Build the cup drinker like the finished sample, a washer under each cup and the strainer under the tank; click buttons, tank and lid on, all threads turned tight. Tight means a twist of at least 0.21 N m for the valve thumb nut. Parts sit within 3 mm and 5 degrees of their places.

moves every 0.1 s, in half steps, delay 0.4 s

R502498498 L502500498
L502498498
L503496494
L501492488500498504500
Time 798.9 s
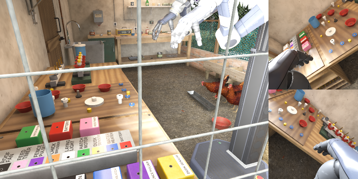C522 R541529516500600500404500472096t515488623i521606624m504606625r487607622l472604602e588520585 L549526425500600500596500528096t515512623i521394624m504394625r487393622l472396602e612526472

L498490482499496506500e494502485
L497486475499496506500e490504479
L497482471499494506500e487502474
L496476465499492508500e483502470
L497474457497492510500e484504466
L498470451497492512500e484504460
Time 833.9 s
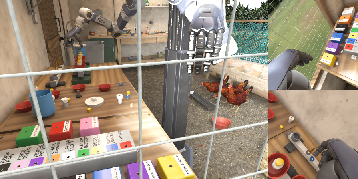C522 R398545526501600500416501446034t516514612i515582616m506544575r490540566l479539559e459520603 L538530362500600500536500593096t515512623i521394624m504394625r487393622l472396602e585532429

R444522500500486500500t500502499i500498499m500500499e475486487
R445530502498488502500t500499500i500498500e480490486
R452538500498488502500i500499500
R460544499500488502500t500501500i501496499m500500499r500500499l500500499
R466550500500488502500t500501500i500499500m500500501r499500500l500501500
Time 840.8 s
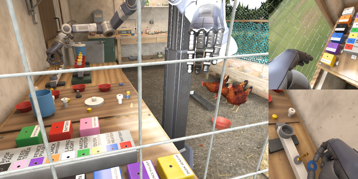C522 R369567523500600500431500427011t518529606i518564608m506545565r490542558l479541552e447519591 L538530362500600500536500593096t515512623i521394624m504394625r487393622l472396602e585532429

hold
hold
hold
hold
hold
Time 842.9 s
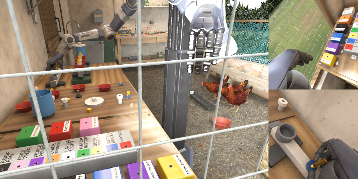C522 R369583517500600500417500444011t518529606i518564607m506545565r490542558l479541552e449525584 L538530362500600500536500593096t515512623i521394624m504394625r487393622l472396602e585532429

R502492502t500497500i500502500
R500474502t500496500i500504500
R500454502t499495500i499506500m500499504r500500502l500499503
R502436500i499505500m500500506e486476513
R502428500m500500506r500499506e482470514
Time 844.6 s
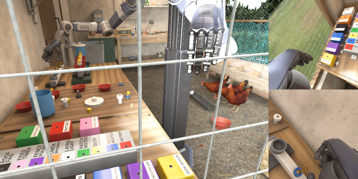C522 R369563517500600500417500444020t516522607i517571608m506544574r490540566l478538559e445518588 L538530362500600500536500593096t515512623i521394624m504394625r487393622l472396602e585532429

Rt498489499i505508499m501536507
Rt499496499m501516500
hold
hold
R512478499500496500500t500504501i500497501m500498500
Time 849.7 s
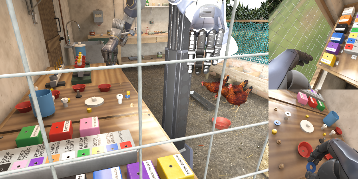C522 R460558495500600500449500414019t515530624i524563626m506565625r490540559l478540553e471537591 L539530362500600500536500593096t515512623i521394624m504394625r487393622l472396602e585532429

R388482578500542500500
R390488580500542500500m500496499r499501499
R392492580500542502500e490484517
R394498582502542502500e486482517
R394502584502542500500e486484513
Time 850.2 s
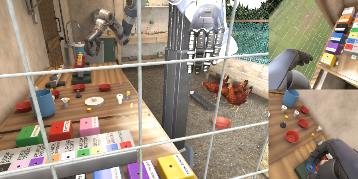C522 R426549517501600500417500444018t515530624i524563625m506564625r490542557l478542551e473536595 L539530362500600500536500593096t515512623i521394624m504394625r487393622l472396602e585532429

R396506585500542500500e485486508
R399510587500540502500e481484508
R401514589500542502500e479484506
R401514591502542502500e474482501
R405518592502542502500e470480499
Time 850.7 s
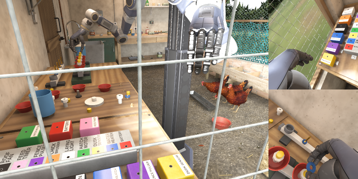C522 R400549537501600500403501477018t515530624i524563625m507565625r489542556l478542551e469531599 L538530362500600500536500593096t515512623i521394624m504394625r487393622l472396602e585532429

R407522592500542502500e466478498
R409526594500542502500e462476494
R411528594502540502500e459474489
R420532585502538502500e457474485
R433532575502532502500
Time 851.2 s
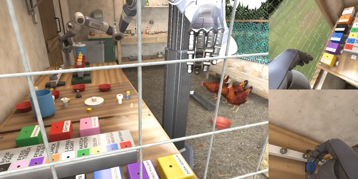C522 R370554565501600499402501521018t515530624i524563625m507565625r489542556l478542551e461526599 L538530362500600500536500593096t515512623i521394624m504394625r487393622l472396602e585532429

R453530555502524502500
R472526533502518502500t502511497r500501500
R488514515
hold
hold
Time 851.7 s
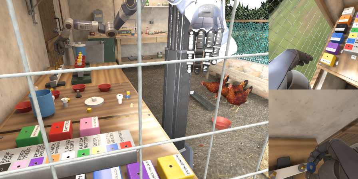C522 R352563584501600499413501549018t515530624i524563625m507565625r489542556l478542551e451519596 L538530362500600500536500593096t515512623i521394624m504394625r487393622l472396602e585532429

R504500500500500500500
R502502500
R502504496
R505504494
R504506496
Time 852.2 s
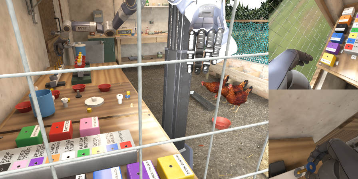C522 R351564586500600500414500551018t515530624i524563625m507565625r490543556l478542551e450519594 L538530362500600500536500593096t515512623i521394624m504394625r487393622l472396602e585532429

R504510498
R502512498
R502512500
R502520502
R502528500
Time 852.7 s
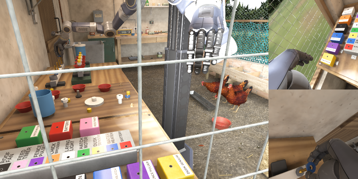C522 R351566585500600500414500551018t515530624i524563625m507565625r490543556l478542551e450520594 L538530362500600500536500593096t515512623i521394624m504394625r487393622l472396602e585532429

R502536500
R502540500
R502538500
R502534500e498502496
R502520500
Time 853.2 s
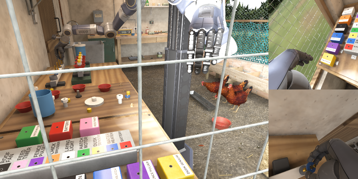C522 R351573585500600500414500551018t515530624i524563625m507565625r490543556l478542551e451522592 L538530362500600500536500593096t515512623i521394624m504394625r487393622l472396602e585532429

hold
hold
Rt501505499i499497499m500498499
R502498500t500499500i500499500m500499500
R502496500t500498500i500501500m500502500
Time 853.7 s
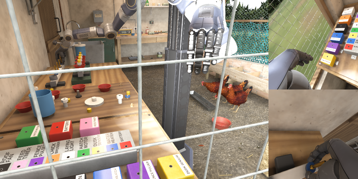C522 R351580585500600500414500551018t515530624i524563625m507564625r490543556l478542551e451523591 L538530362500600500536500593096t515512623i521394624m504394625r487393622l472396602e585532429

R502492502t500498500i500503500m500503500
R502474502t500497500i500504500m500504500
R502448500t500495500i500507500m500505500r500499502l500499501
R506420497500494500500r500500504l500500503
R514402487500486500500r500498505l500499504
R541406462500472500500r500499503e518492532
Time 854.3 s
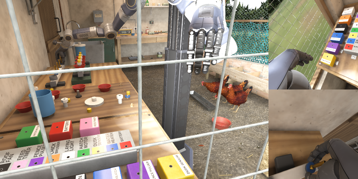C522 R351577585500600500414500551024t515527624i524566626m507568625r490543556l478542551e451523592 L538530362500600500536500593096t515512623i521394624m504394625r487393622l472396602e585532429

R568426433500460500500t500499500r500500502l501497504e535506532
R586448415500454498500r500500502l501498503e542520523
R591464408498454498500r500500502l501499503e539524513
R594476404498454498500r500500502e538526506
R594484404500454498500r500500502e532524502
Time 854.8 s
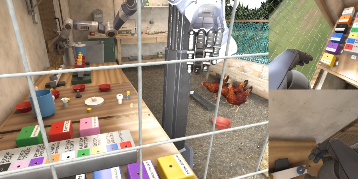C522 R359555576499600500406499533033t515523624i524571626m507571625r490541561l478540556e455521599 L538530362500600500536500593096t515512623i521394624m504394625r487393622l472396602e585532429

R594492404500454500500e528522499
R596496404498452498500l500500501e525520497
R596498402498452498500r500499501e519518492
R596500402498454498500e511516489
R596502404500454498500r500499501e506514487
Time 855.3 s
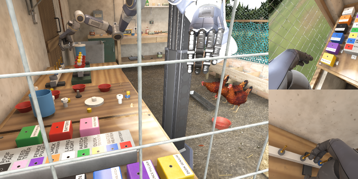C522 R384548551499600501400499490034t515522624i524571626m507571625r490541565l479539559e465528601 L538530362500600500536500593096t515512623i521394624m504394625r487393622l472396602e585532429

R594506404500454500500e500512484
R594508404498454500500e494510481
R594508404498454498500e487508476
R593510406500454498500e479506469
R593514406500456500500e476506465
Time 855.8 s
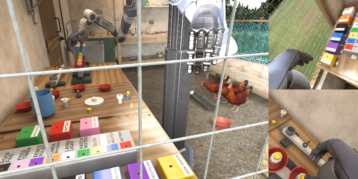C522 R410548524499600501414500449034t515522624i524571626m507571625r490540566l478539560e468532598 L538530362500600500536500593096t515512623i521394624m504394625r487393622l472396602e585532429

R593516406498456500500e470506460
R591516408498454500500
R591520408498454500500
R591522408498454498500
R593526410500454498500e462496429
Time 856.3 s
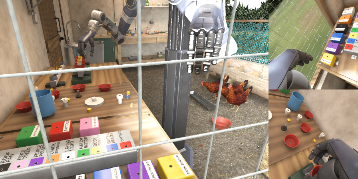C522 R433551500500600501440500420034t515522624i524571626m507571625r490540566l478539560e462534589 L538530362500600500536500593096t515512623i521394624m504394625r487393622l472396602e585532429

R591528410500456500500e465492421
R589532410498456500500e471492416
R587538409498456500500e478490413
R587546413498454500500e484490410
R582552417496456500500e492488411
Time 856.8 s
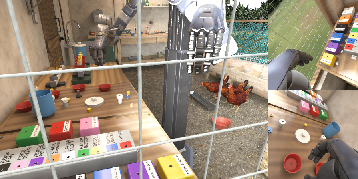C522 R461559471500600501484501401034t515522624i524571626m507571625r490540566l478539560e452533569 L538530362500600500536500593096t515512623i521394624m504394625r487393622l472396602e585532429

R569558429496460500500
R553560444498464500500
R532554465498474500500
R514542485498484500500
R502524498498492498500
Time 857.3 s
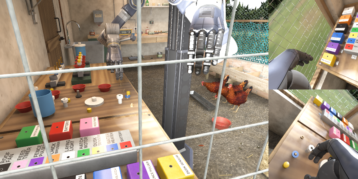C522 R482571450500600501523501403034t515522624i524571626m507571625r490540566l478539560e449530545 L539530362500600500536500593096t515512623i521394624m504394625r487393622l472396602e585532429

R498508502
R498500502498500500500
hold
hold
hold
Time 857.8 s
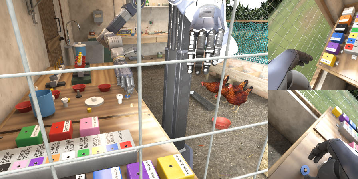C522 R488582443500600501540500409034t515522624i524571626m507571625r490540566l478539560e450530539 L539530362500600500536500593096t515512623i521394624m504394625r487393622l472396602e585532429

hold
R500498504
hold
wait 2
R500512504
R500526504
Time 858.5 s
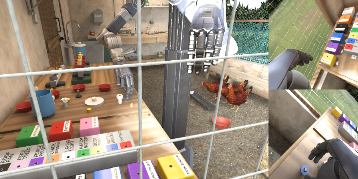C522 R488582443500600500540500408034t515522624i524571626m507571625r490540566l478539560e450530540 L539530362500600500536500593096t515512623i521394624m504394625r487393622l472396602e585532429

R502528504
R502524504t500504500i499495500m500497500
R502516504t500510500i499494500m500490500
R502506504t500506501i500494500
R500502502t500504500i500494500m500496500
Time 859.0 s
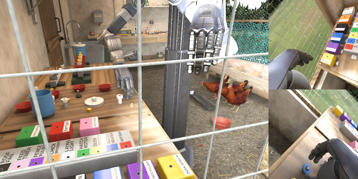C522 R488586443500600500540500408034t515522624i524571626m507571625r490540566l478539560e452532540 L539530362500600500536500593096t515512623i521394624m504394625r487393622l472396602e585532429

R500500502t500501499i500499499m500500499
Rt501506498i499498499m500499499r500500499l501501499
Rt501508498m499498499r500500497l501500497
R500496504i500497499l501500497
R497476506500504500500i500496499m500496499r500500497l501500497
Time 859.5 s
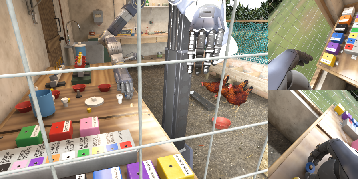C522 R488589443500600500540500408021t515528624i524564625m507564625r490540566l478539560e452532540 L539530362500600500536500593096t515512623i521394624m504394625r487393622l472396602e585532429

R488456513500508500500r500500497l501501497e485490510
R466444534500516500500e482492538
R441442558500524500500r500500497l500500498e486500567
R425442574500528500500t500507498l500500498e492504586
R416446583500532500500t500508498i499496499r500501497l500500498e498504590
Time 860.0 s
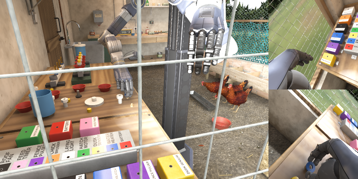C522 R486582445500600500536500407019t515530624i524564625m506564625r490540561l479540555e451531542 L539530362500600500536500593096t515512623i521394624m504394625r487393622l472396602e585532429

R410450586502534500500t500510498i499495499m500495499l500501498
R407454588502534500500t500510497r500501498
R405456588502532500500i499494499m499494498r500501499l500501499
R405458588502532500500t501510497r500501499l500501499e513486578
R405462590500534500500e516484574
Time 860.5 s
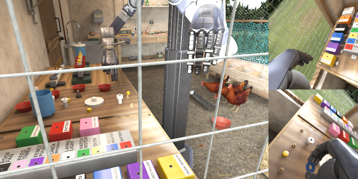C522 R466569463500600499511499401019t515530624i524564625m507564625r490541558l479540552e450532565 L538530362500600500536500593096t515512623i521394624m504394625r487393622l472396602e585532429

R405464590500534500500e518484569
R405466590502532500500r499501499
R405468590502532500500
R405470590500534500500
R405472590500534500500t500507499i500496499m501497499r500501500
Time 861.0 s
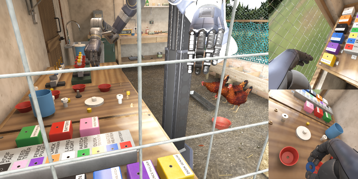C522 R440558487500600499479499402018t515530624i524564626m506563625r490542557l478541551e455530587 L539530362500600500536500593096t515512623i521394624m504394625r487393622l472396602e585532429

R403474589502532500500e506476535
R403478589502532500500e500474532
R403480589500534500500i499497499e501478526
R405484590500534500500e500480520
R405488592500532502500e494478515
